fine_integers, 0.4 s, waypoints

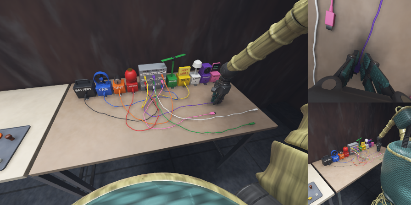R 624 -559 19, 0 -6 -100, 100 -1 0, 16. Base. Head -13 44. Camera 129 -19 590, 70 -16 -70, -22 -98 0
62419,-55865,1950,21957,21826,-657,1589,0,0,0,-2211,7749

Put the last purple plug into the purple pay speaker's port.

63695,-56680,5889,16219,26294,-456,2,8,0,3,-2211,7747
